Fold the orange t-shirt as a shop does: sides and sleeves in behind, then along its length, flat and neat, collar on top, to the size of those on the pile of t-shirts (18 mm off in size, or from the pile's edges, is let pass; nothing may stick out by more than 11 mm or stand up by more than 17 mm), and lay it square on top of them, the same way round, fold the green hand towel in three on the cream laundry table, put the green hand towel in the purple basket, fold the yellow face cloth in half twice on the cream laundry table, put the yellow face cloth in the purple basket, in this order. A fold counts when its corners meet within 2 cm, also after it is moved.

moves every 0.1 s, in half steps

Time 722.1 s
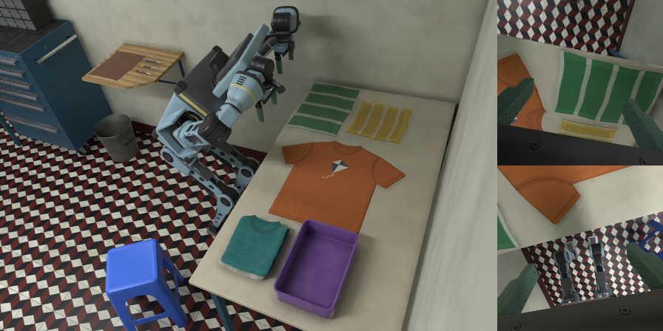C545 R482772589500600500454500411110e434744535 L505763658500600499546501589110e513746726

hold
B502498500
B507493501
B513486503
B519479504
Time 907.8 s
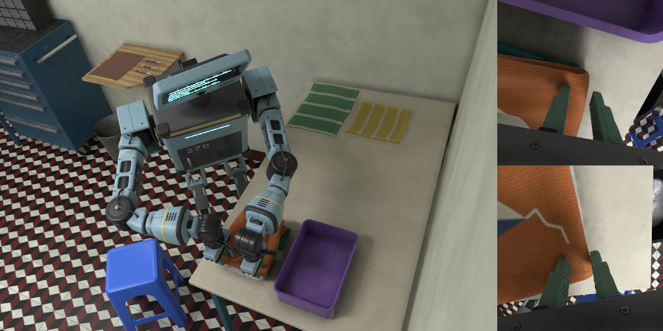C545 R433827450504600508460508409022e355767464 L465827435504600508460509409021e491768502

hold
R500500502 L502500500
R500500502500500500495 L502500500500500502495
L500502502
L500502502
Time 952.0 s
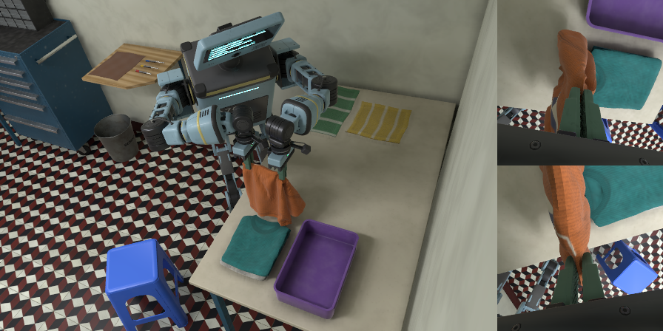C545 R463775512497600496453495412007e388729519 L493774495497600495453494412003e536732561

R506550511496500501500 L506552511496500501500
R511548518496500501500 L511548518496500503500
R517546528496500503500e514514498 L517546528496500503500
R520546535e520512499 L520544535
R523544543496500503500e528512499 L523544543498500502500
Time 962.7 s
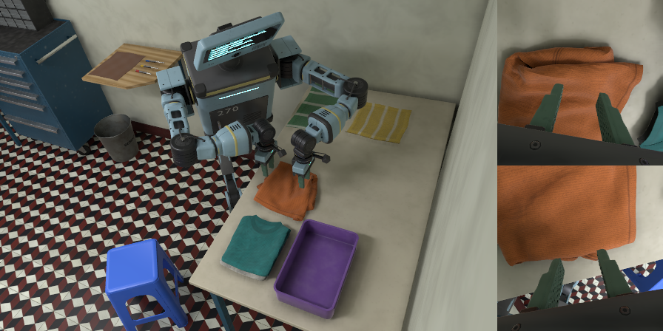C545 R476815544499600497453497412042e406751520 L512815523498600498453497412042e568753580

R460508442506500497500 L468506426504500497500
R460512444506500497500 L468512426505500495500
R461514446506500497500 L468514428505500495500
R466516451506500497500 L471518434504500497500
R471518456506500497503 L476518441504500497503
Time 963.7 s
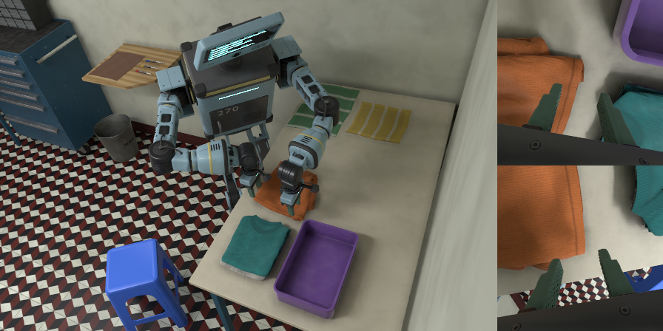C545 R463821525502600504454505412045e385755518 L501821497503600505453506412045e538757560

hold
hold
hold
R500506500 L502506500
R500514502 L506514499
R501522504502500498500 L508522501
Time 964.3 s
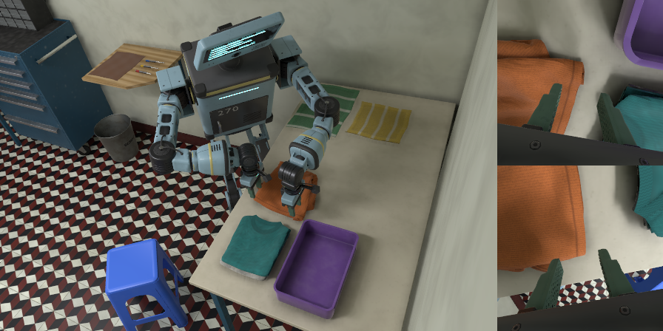C545 R463823525502600504454505411045e385756518 L502823497503600505453505412045e539757561

R501526504502500498497 L508528501502500500497
R498532502502500500500 L508534499
R500536502 L506536499
R500538502 L504536501
R500536502 L502536500
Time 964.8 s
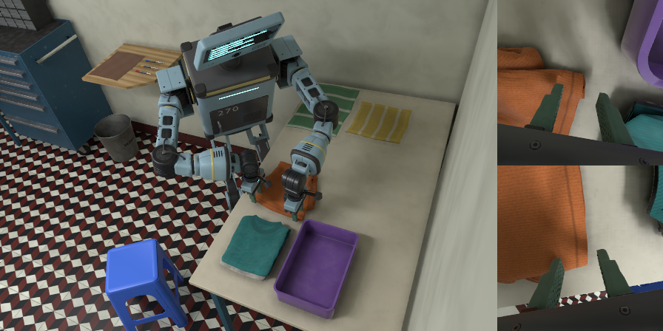C545 R463833526503600506454506412042e385761518 L504833498503600506453506412042e538762561

R500534500e502512502 L500534500
R500532500e502510502 L500530500
R500524500 L500524500
R500516500502500500500 L500516500
R500508500 L500508500
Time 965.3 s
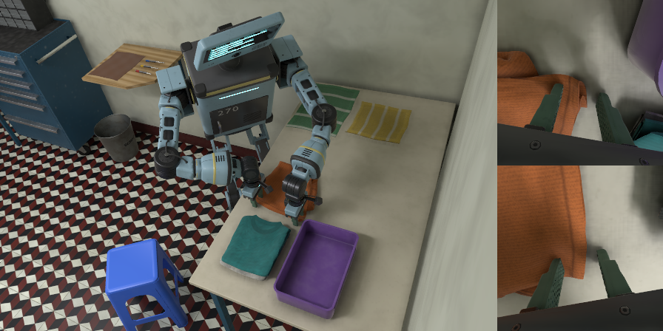C545 R463839526503600506454507412042e386764519 L504839498503600506453506412042e536766561

hold
hold
R500504500500500500495 L500504500502500500495
hold
R500502500498500500492 L500504500500498500495
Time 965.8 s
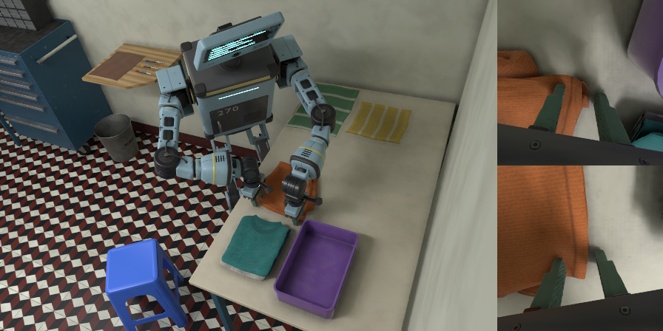C545 R463839526504600507454507412033e386764519 L504839498503600506453507412033e535766561

L500504500498500500500
R498504498498502502494 L500504500498500500494
hold
R500504500498500500495 L502504500498500500495
hold
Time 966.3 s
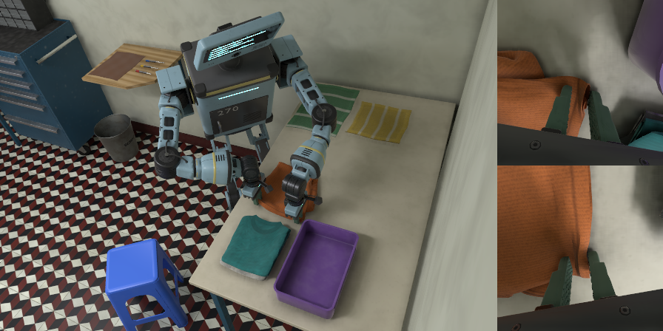C545 R463839526503600505453506412022e386764519 L504839498503600505453506412022e536766561

R500504500498500502495 L502504500500500502495
hold
R498504498500500502494 L500504502498500500494
R498504500
hold
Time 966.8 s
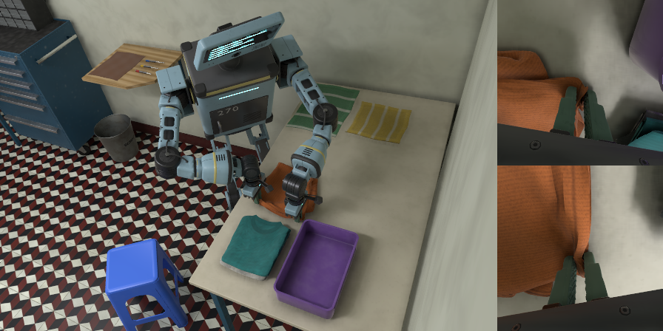C545 R463839526503600505453506412012e387764519 L504839498503600505453505412012e537766562

R500506500498500500500 L502506500
hold
hold
hold
R498504500500500502496 L502506500500500500496
hold
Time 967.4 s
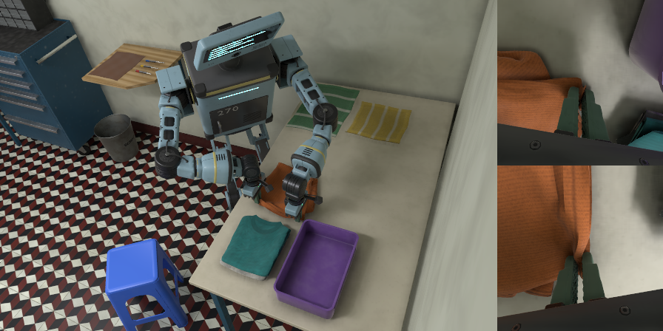C545 R463839526502600504453505412006e387764519 L504839498502600505453505412006e537766562

R500506498500500500500
hold
hold
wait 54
R498492500498500502500 L502494500
R498478500 L502478502498498500500
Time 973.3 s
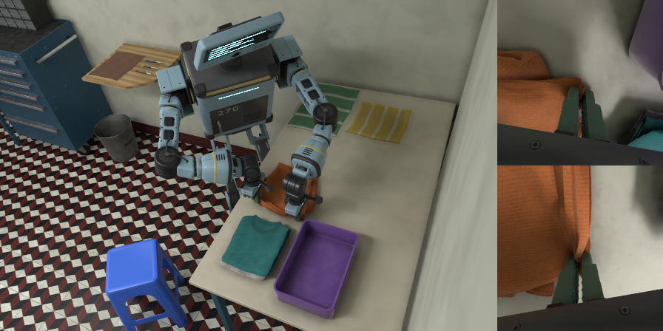C545 R463838526502600504453505412006e387763519 L504838498502600505453505412006e537765562

R502460502496500503495 L503460504494498503495
R503446506494500503500 L505446505494500503500
R506438511494500503500 L508438511494502503500
R509436515496500503500 L509436515
R511434520 L512436522
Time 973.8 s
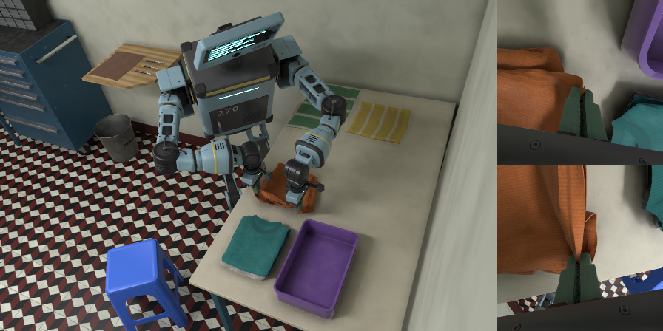C545 R464824528500600500453500412004e388755518 L506824500500600500453500412003e546758564

R512436526 L515434528
R516436534 L520436533e537460518
R521438539 L520440537
R523444541 L523444541
R523448543 L523448543
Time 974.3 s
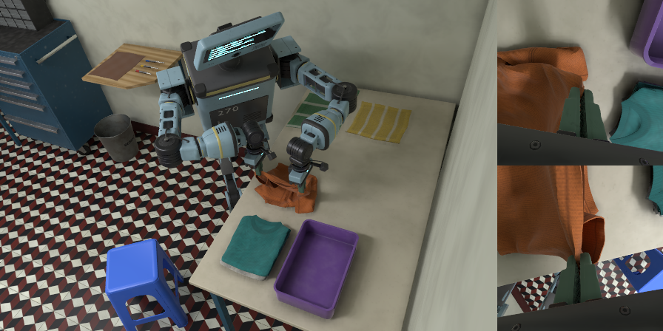C545 R469806538500600500453500412004e394747518 L510807510500600500453500412003e557749570

R524454545 L526452544
R526458546e537470506 L526456546
R528458548 L528458548
R529458552 L529460552
R530462558 L532462558
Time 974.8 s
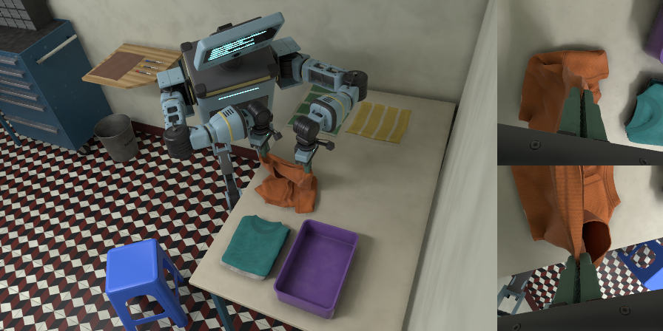C545 R476794551500600500453500412004e405739520 L517794523500600500453500412003e568743580

R532468560 L532468560
R534476559 L534476561
R534484559 L534482561
R532492562502500498500 L534492561504500497500
R532498562504500497500 L534500561506500497500
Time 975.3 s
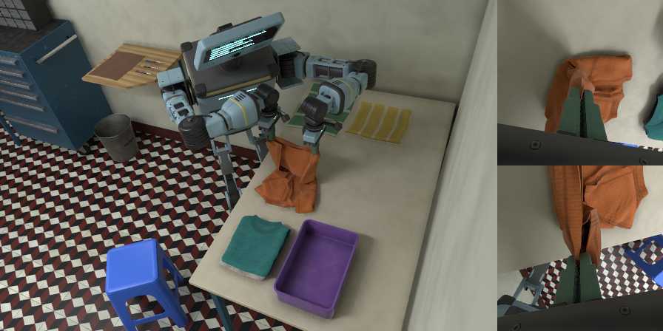C545 R484788566500600500453500412004e419735525 L525788538500600500453500412003e579741595

R534502561506500497500 L534504561506500497500e526496550
R535504563508500497500 L534504561508500497500
R532508560507500495500 L532506560508500497500
R529510552505500495500 L529508552506500497500
R523510541504500497500 L523510541504500497500
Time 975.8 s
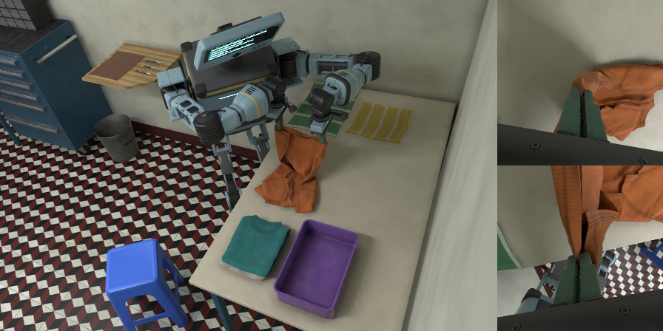C545 R494790584504600506453507412004e432737531 L535790556503600506453507412003e585742609

R517508530 L517508530504500497500
R509504515502500500500 L509504515
hold
hold
hold
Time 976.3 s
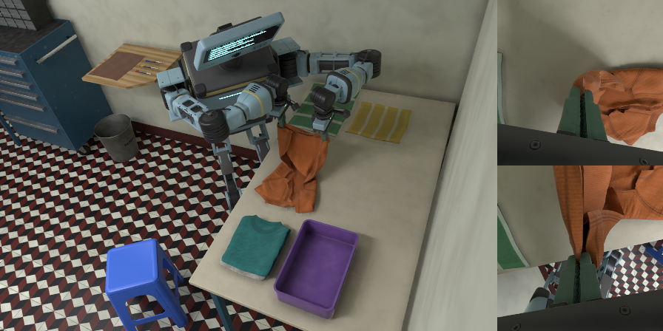C545 R496791588504600508453508412004e435738533 L537791560504600508453508412003e587742612

hold
hold
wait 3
R505506507504498497500 L506504509
R510510514508498497500 L511510518
R516516522509500494500 L519516527502500500500
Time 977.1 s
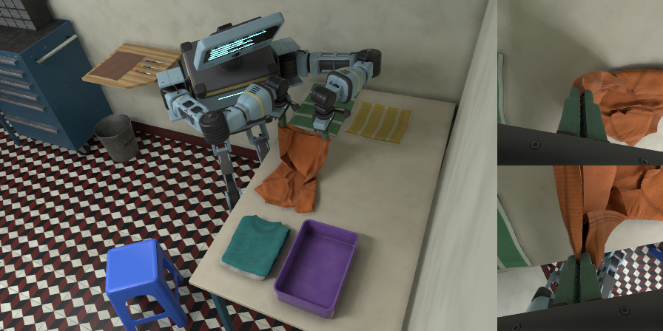C545 R497792590505599510454512412004e435740533 L538791562504600507453508412003e587743615

R521520529513500492500 L524520533
R524526535517500491500 L527526538
R526530536519500491500 L529530540502500498500
R526532536518500489500 L529534540
R526534534518500489500 L529534538502500500500
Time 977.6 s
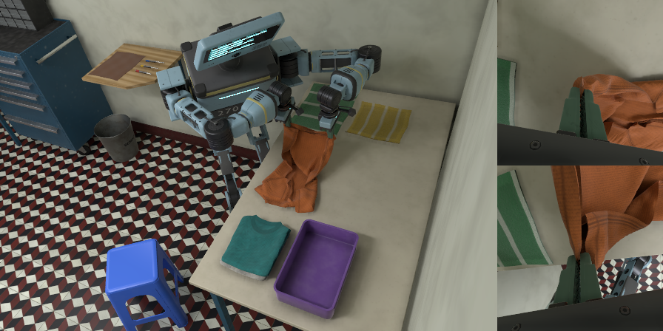C545 R503799599513596525455528415004e437749534 L545799572505600509453510412003e590746627

R526536532519500491500 L528536536504500499500
R528540532517500491500 L528540532504500497500
R527542530516500489500 L525542530506500497500
R525546530518500489500 L525544530506500497500
R523546531519500491500 L523546529506500497500
